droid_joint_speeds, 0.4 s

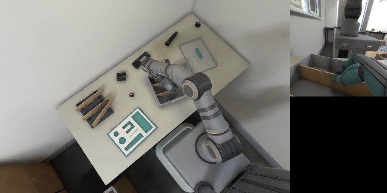R joints 14 61 18 72 153 -105 46, 402 -96 56, -29 -58 -76, -92 38 6, 0, tips 14 35 105, 13 46 106, 6 38 54. Torso joints 537. Base. Camera 218 245 992, 26 -17 -95, -62 -78 -3

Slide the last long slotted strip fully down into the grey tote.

[0.00, -0.01, 0.00, 0.00, 0.00, -0.01, 0.00, 1.00, 0.000, 0.000, 0.000, 0.000, 0.000, 0.000, 0.000, 0.000, 0.000, -0.001, 0.000, 0.000, 0.000]
